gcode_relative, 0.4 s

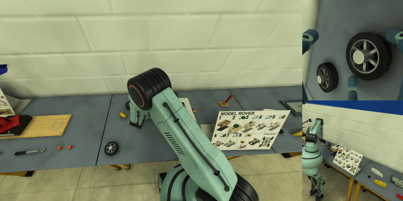R 511 216 49, 72 -19 -67, -64 18 -75, 115, tips 0 -66 147, 57 33 147, -57 32 147. Base. Camera 44 205 767, 62 -4 -78, -7 -100 0

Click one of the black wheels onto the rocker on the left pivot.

G91 G1 X8.5 Y-2.3 Z-8.4
